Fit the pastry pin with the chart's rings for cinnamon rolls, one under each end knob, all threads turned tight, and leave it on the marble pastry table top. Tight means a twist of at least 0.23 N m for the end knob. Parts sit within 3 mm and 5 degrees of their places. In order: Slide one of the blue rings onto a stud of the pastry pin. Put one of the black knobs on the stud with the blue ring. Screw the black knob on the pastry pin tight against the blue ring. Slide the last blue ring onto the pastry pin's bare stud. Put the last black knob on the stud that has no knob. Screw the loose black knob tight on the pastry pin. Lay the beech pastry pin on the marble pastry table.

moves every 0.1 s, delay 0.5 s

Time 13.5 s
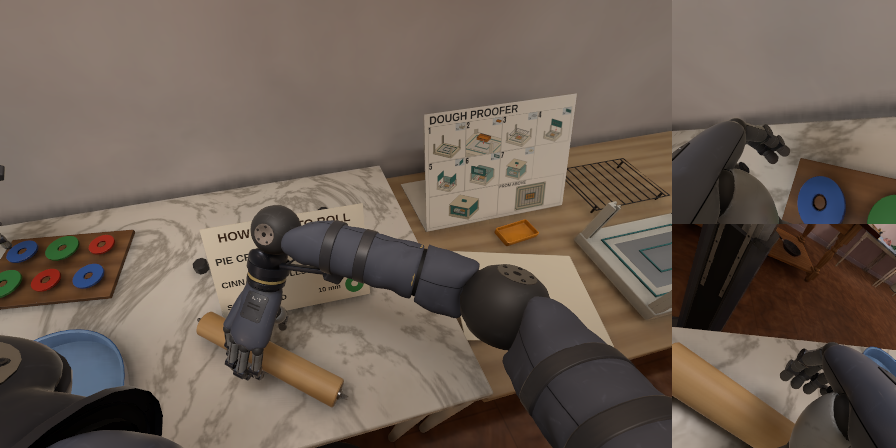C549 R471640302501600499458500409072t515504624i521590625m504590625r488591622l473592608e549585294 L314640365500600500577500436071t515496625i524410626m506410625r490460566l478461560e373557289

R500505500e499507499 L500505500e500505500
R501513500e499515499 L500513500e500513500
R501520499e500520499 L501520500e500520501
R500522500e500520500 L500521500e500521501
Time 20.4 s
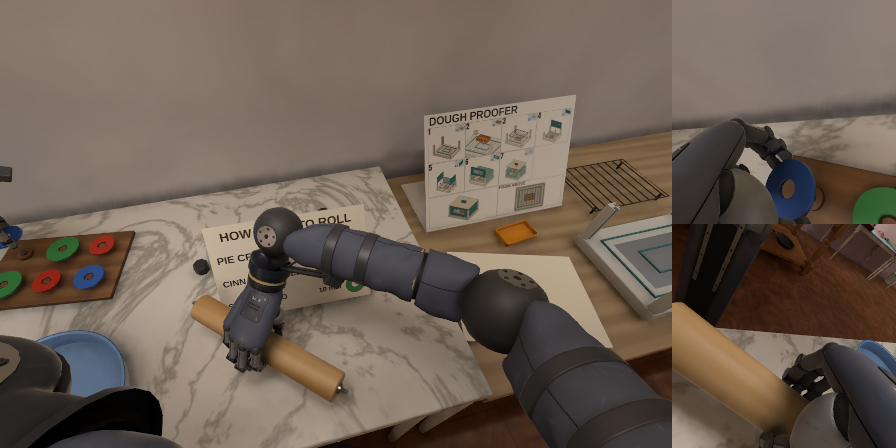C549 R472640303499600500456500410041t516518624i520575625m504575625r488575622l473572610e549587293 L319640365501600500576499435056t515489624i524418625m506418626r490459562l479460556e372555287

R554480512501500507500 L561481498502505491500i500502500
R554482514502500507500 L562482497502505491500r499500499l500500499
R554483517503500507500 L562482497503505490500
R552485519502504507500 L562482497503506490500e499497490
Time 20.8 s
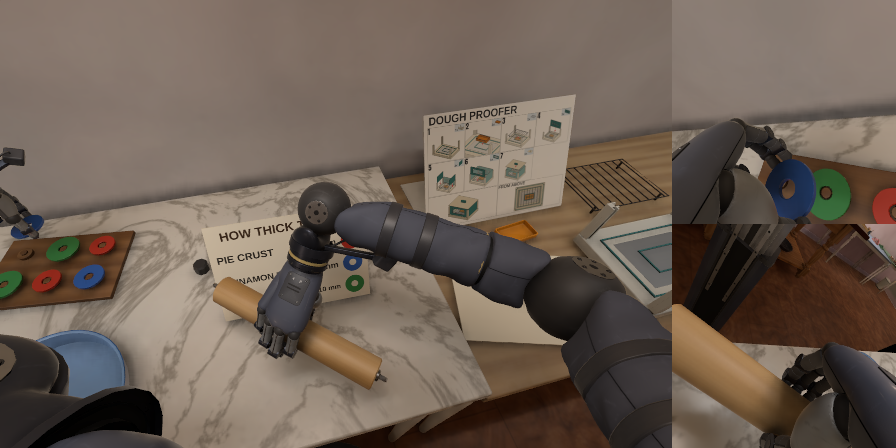C549 R488628305492600503456500410041t515518624i520575625m504575625r488575622l472573610e566582295 L341629364509600503573495432056t515489625i524418625m506419625r490459562l479460556e368544276

R550486520500508508500 L562482498504506490500e499502493
R544488520497516508500 L561483498504506489500
R538489519494525508500 L561484498504506489500
R533491518492530508500 L561483499504506489500
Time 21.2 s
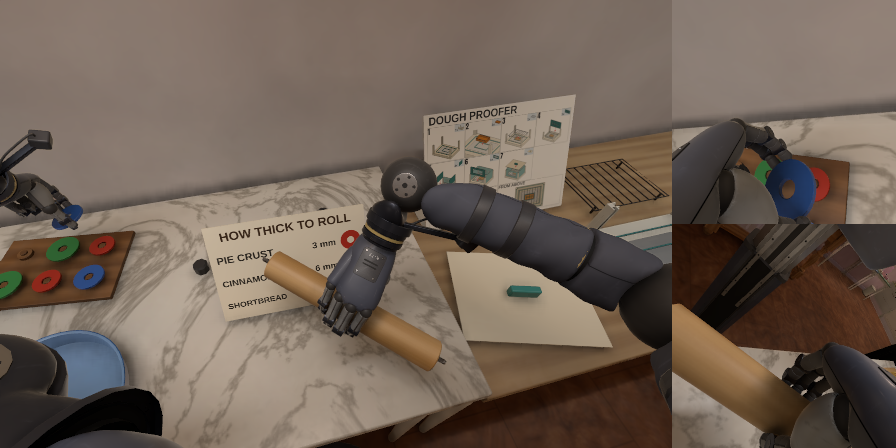C549 R511620310481598506456497410041t515518624i520575625m504575625r488575622l472573610e589578289 L367621363521598505567489427055t515489625i524419625m506418625r490459560l479460555e367538269

R530492518491531508500 L561483499504505490500
R527492518491531507500 L561483498505505490500
R525492518490531507500 L561483499505505490500
R523492518490531508500 L561483499505506489500
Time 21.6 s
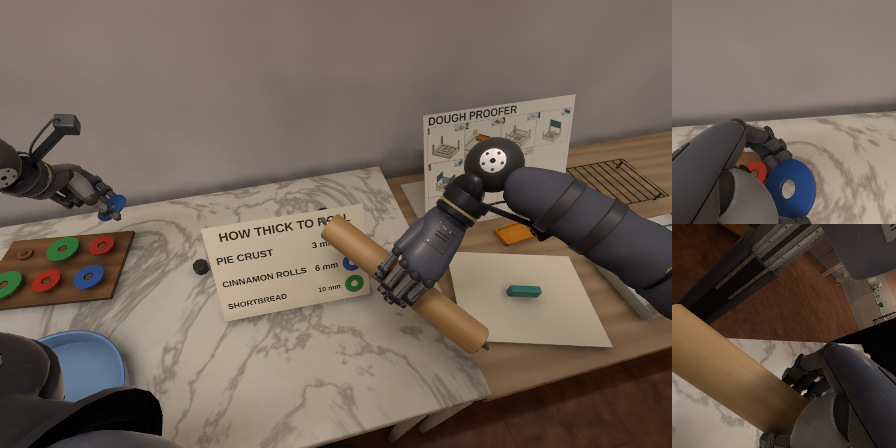C549 R530615319471595509442490419041t515518624i520575625m504575625r488575622l473573610e605576279 L394613362536593508559484420055t515489625i524419625m506418625r490459560l478460554e367538266

R522493519489531508500 L561484499506505489500
R521493520488531508500 L561484499506505490500
R520494520488531508500 L561484500506505490500
R519494521488531507500 L561484500506504491500
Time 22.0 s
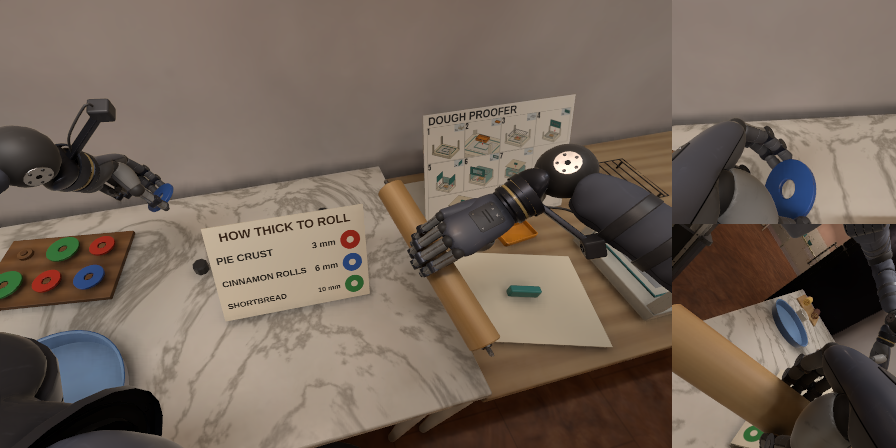C549 R543612327465593511414473456041t515518624i520575625m504575625r488575622l473573610e615578268 L421606361550586511550482415055t515489625i524419625m506418625r490459560l478460554e367539268

R518493521487530508500 L561484500506504491500
R516493522487530508500 L561484500506504491500
R516494524486530508500 L562484500506504491500e524522544
R514494526486530508500 L562484501506503492500e528520546
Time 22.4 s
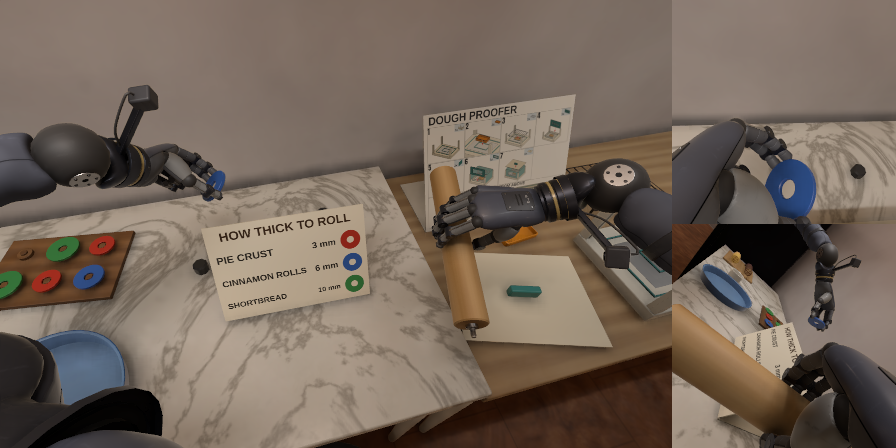C549 R552609335459591512409459504041t515518624i520575625m504574625r488575622l473573610e621579260 L448598361563577513540483410055t515489625i524419625m506418625r490459560l478460554e368545277

R514494527486530508500 L562484501506503492500e535522546
R512493529486529507500 L562485501505503492500e540524544
R510493531486527507500 L562486501505503493500e546523542
R503494525489520506500e499465518 L550489502504502495500e541517533
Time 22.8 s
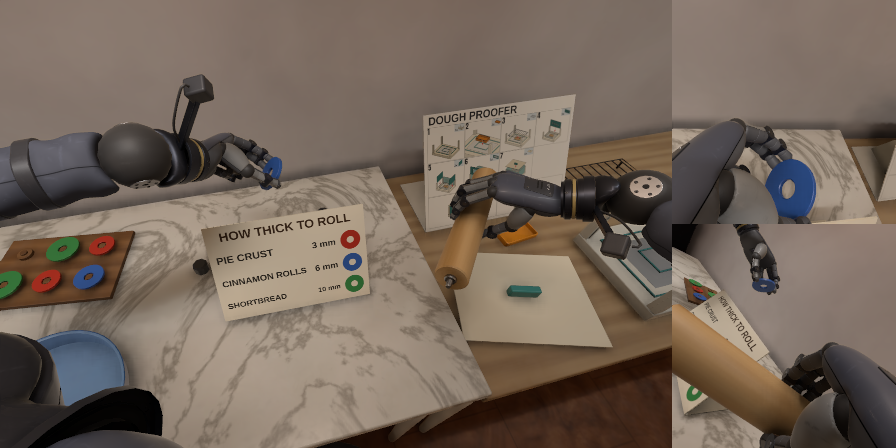C549 R559607345455588514427454551041t515518624i520574625m504574625r488575622l473573610e624577254 L474591361573567515533486407055t515489625i524419625m506418625r490459560l478460554e374554292

R502496517493513504500e499454517 L534493501503501496500e530511521
R503496512495510502500e497454516 L523496500
R502496510496508501500e495461514 L520496499502500498500
R501496509496507501500 L519497500502500498500
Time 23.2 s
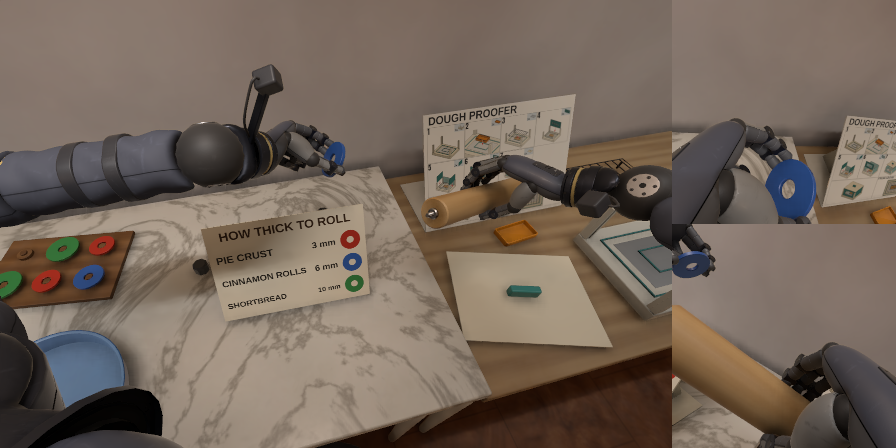C549 R565605357451586516462463584041t515518624i520574625m504574625r488575622l472573610e626571255 L501584361581557517527490404055t515489625i524419625m506418625r490459560l478460554e388563312

R502497509496506501500 L518499501501501498500
R502498507497505500500 L514501501
hold
hold
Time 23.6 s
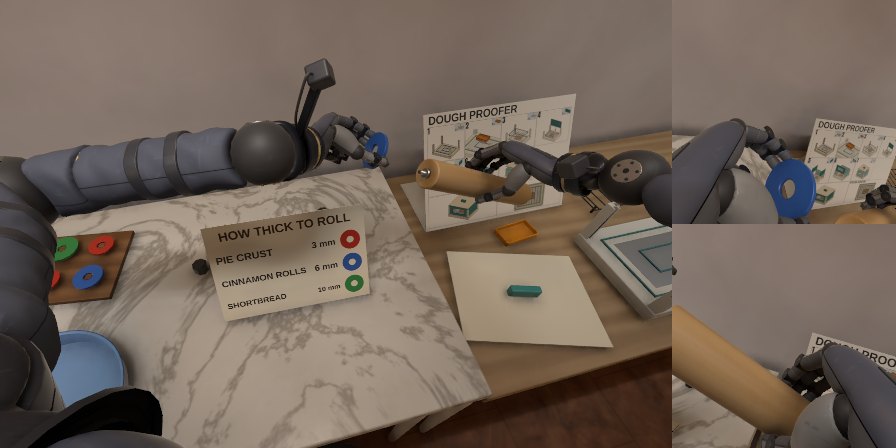C549 R566603365449584516483471594041t515518624i520574625m504574625r488575622l472573610e624552263 L518581362584551518525492404055t515489625i524419625m506418625r490459560l478460554e405569324

hold
hold
L500500500
R500499500
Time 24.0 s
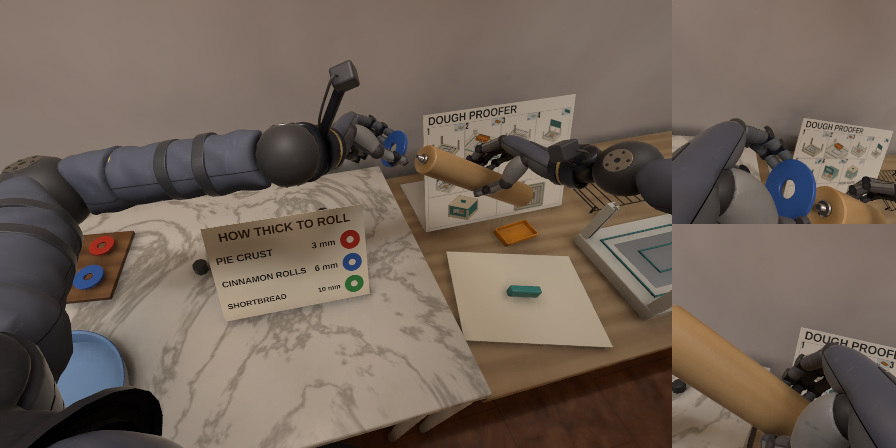C549 R567603368449584516490475596041t514518624i520574625m504574625r488575622l472573610e622545266 L523581362585550517524493403055t515489625i524419625m506418625r490459560l478460554e409571326

hold
R499499499
hold
hold
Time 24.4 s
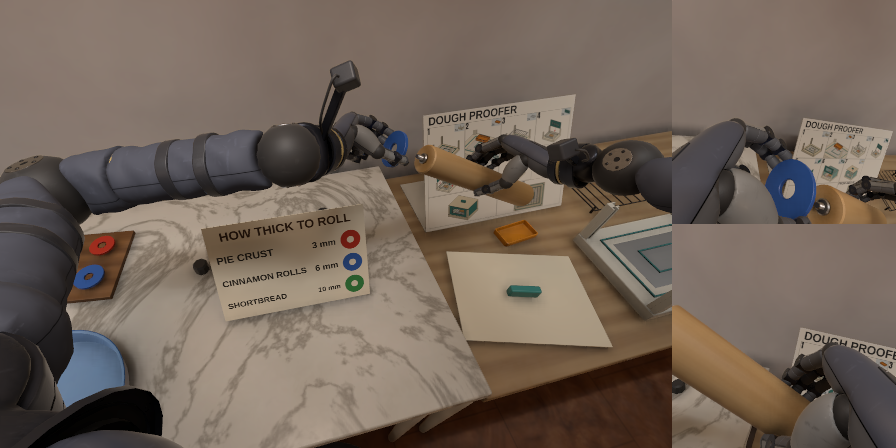C549 R567603368449584516490475596041t514518624i520574625m504574625r488575622l472573610e622544267 L523581363585550517524493403055t515489625i524419625m506418625r490459560l478460554e410571326

hold
L502500498
L504500497501499500500
L509501496
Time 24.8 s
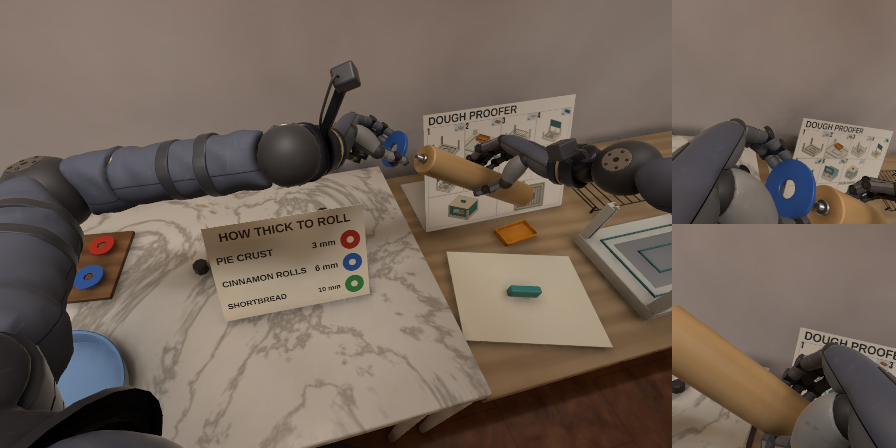C549 R566603368449584516490475596041t514518624i520574625m504574625r488575622l472573610e622544267 L523581363585550517524493403055t515489625i524419625m506418625r490459560l478460554e410571326

L513501495
L515502495501499500500
L515503495
L513504497
L510503499
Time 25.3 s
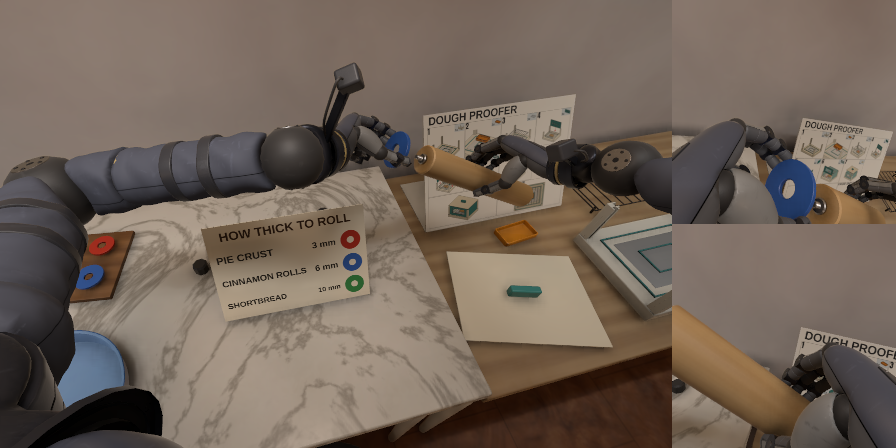C549 R566603368449584516490475596041t514518624i520574625m504574625r488575622l472573610e622544267 L525581362585550519525493403055t515489625i524419625m506418625r490459560l478460554e411572326

L507503500
L504502500e504499502
L502501500
hold
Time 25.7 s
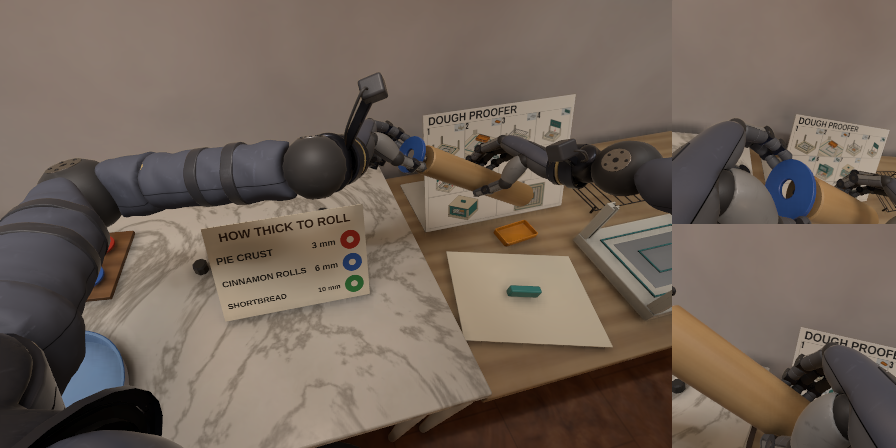C549 R566603368449584516490475596041t514518624i520574625m504574625r488575622l472573610e621544267 L531583360585550520526494404055t515489625i524419625m506418625r490459560l478460554e418575329

hold
hold
hold
hold
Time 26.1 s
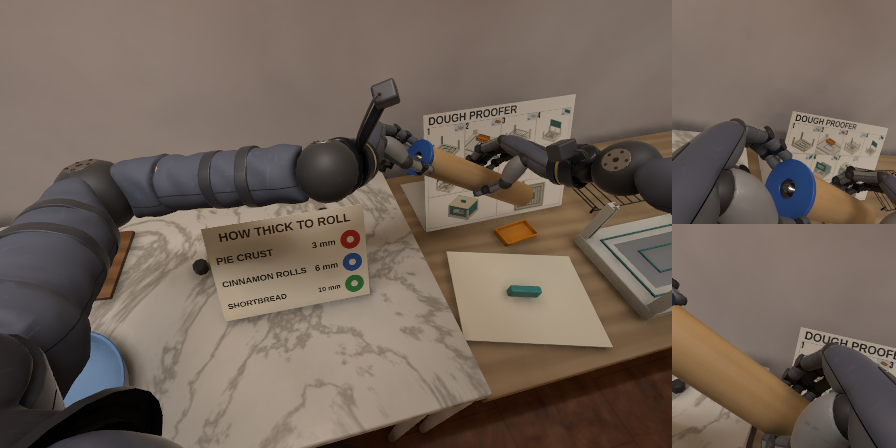C549 R566603368449584516490475596041t514518624i520574625m504574625r488575622l472573610e622544267 L534584361585550520526494404055t515489625i524419625m506418625r490459560l478460554e421576330

L499499499
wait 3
L502500499
L504501500
L504502500
L503502500t501496500i500501500m500503500
Lt500499500i500501500m500501500
Ri501478494m501487496r500493499l501498499 Lt500501500i500499500m500499500
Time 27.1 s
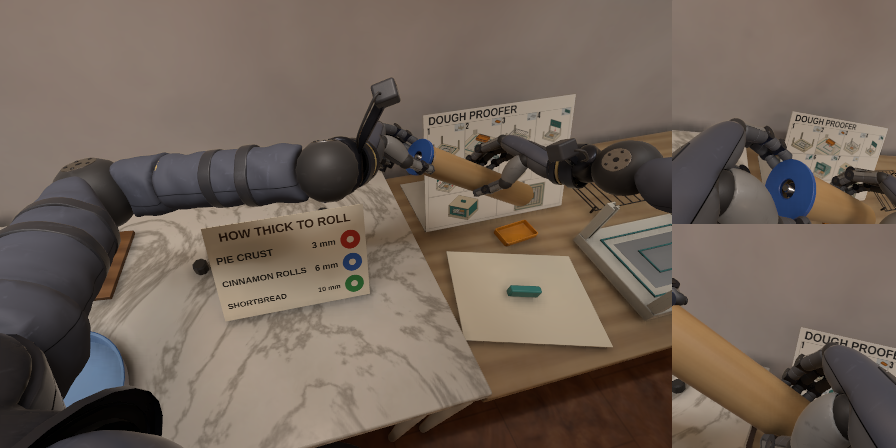C549 R566603368449584516490475596041t514518624i520574625m504574625r488575622l472573610e622544267 L534584361585550520526494404055t515489625i524419625m506418625r490459560l478460554e422575330

Lt500502500i500498500m500498500
Lt500503500i500496500m500496500
Lt500504500i500495500m500495500
Lt500505500i500494500m500494500r500500502l500500502
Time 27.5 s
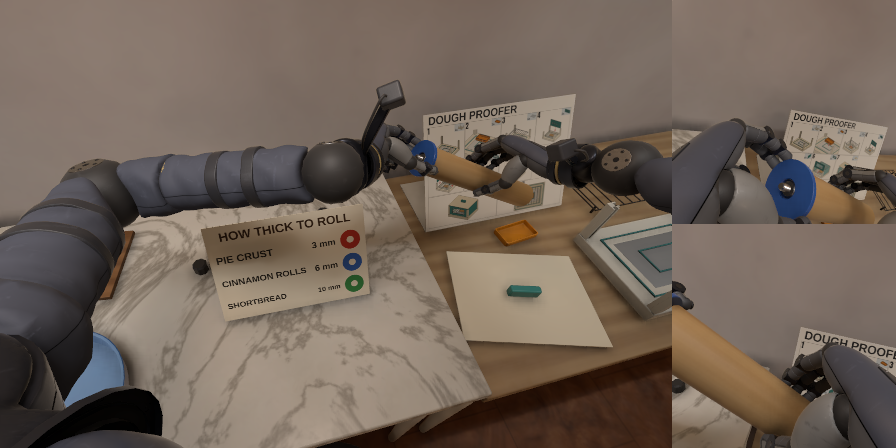C549 R566603368449584516490475596041t514518624i520574625m504574625r488575622l472573610e621544267 L535585361585550520526494404056t516489625i524419625m506418626r490459560l478460554e423576330

Lt500503500r500500503l501502503
L499499499m500498500
L494497498r500500502l501501502
L487493497t500497500i500504500m500504500r500501503l500500503
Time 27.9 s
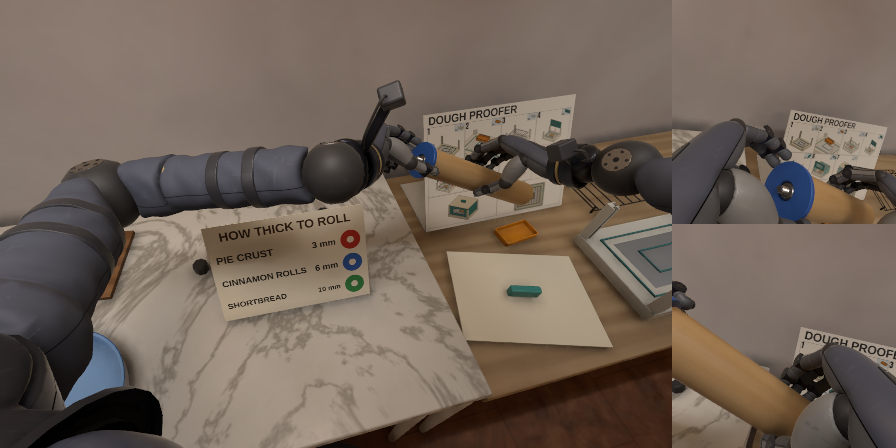C549 R566603368449585516490475596042t514518624i522574625m504575625r487575622l473574609e622544267 L535585361585550520526494404062t515492625i524416625m507415626r490459560l478460554e423576330

Rt502542485r500493498l500496500 L474492497501500502500t500489500i500512500m500512500
L461492498501501504500i500512500m500512500e463483488
L448497501502502508500t500491500i500505500m500505500e449479480
L441503504503504511500t500498500i500503500m500504500e445477472
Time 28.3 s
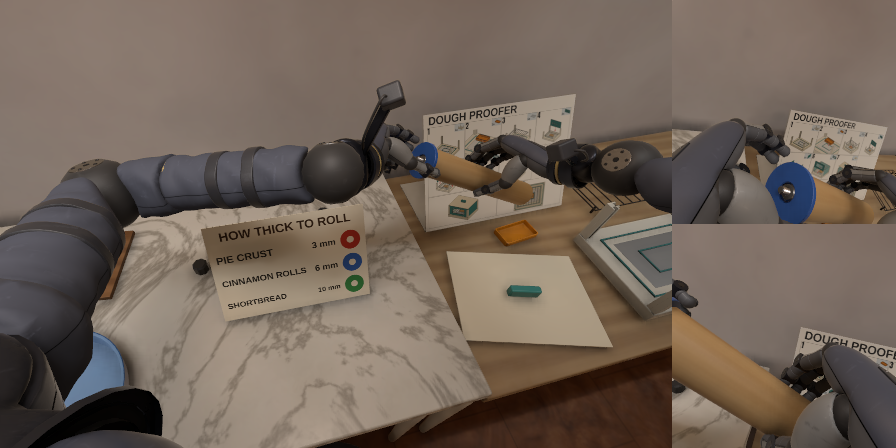C549 R566603368449585516490475596042t514518624i522574625m504575625r487575622l473574609e621544267 L535584361585550520526494404070t515496625i524411625m507410626r490459563l479461557e423576330

L439508506503506513500t500498500e445479465
L440510506504506514500t500498499i500503499m500503499l500500499e451477462
L441512505505507515500t500490498i499506499m500506498r500500498l501499498
L442513505504508516500t500499500i500500501m500499500r500500501l501500500
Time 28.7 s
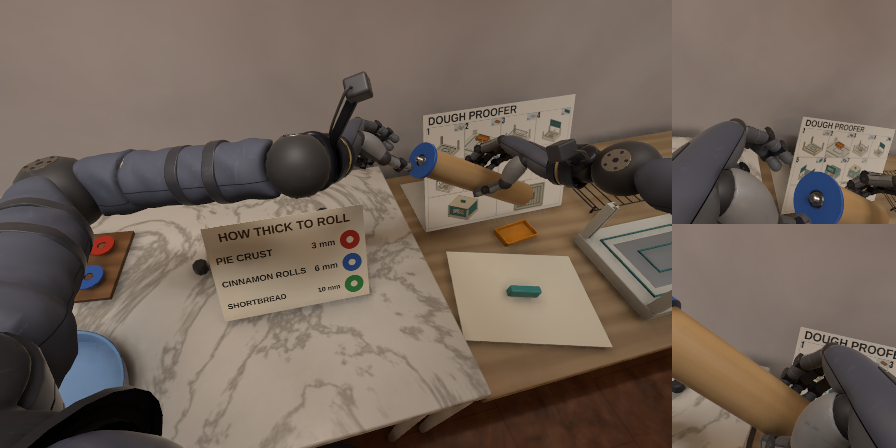C549 R566604368449584516490475596042t514518624i522574625m504574625r487575622l473573609e621544267 L522582360583553520525497403049t515486625i524422625m507422626r490460566l478461560e413573327

L443515505504509516500i500498501m500498501r500500501
L444516505504509517500l500500501
L444519504503509517500
L445520503503510517500
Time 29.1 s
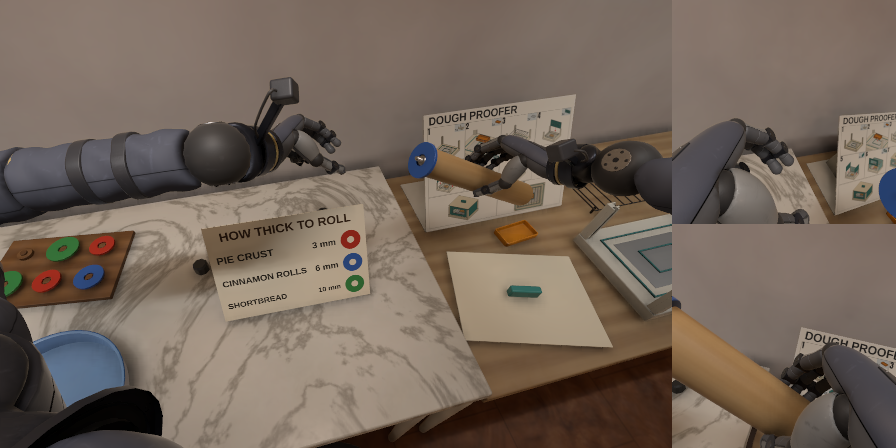C549 R566603368449585516490475596042t514518624i522574625m504574625r487575621l473573609e622544267 L496586363572567517517506402042t515482624i524425625m507425625r490460566l478461559e390563313

L446522502502511517500
L447525501501511517500
Rt503543484 L448528500501511516500
L450531498501511516500
